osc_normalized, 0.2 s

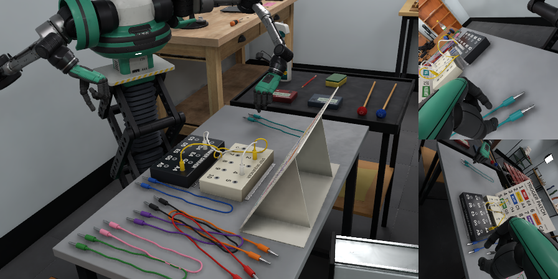R 366 -295 1045, 16 -7 -98, 37 93 0, 8, tips 15 30 124, 16 63 125, 6 44 74, -10 40 66, -21 39 60. L 381 331 858, -5 -2 -100, -22 98 -1, 8, tips 15 -30 124, 15 -63 126, 7 -44 74, -10 -41 66, -21 -39 60. Base. Camera 1606 -675 1550, -76 47 -46, 55 83 -7

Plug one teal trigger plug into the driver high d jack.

[0.000, 0.000, 0.000, 0.000, 0.000, 0.000, 0.83, 0.000, 0.000, 0.000, 0.000, 0.000, 0.000, 0.000, 0.000, 0.000, 0.000, 0.000, 0.000, 0.000, 0.000, 0.000, -0.043, -0.048, -0.049, 0.000, 0.000, 0.000, 0.83, 0.000, 0.000, 0.000, 0.000, 0.000, 0.000, 0.000, 0.000, 0.000, 0.000, 0.000, 0.000, 0.000, 0.000, 0.000, 0.000, 0.000, 0.000]
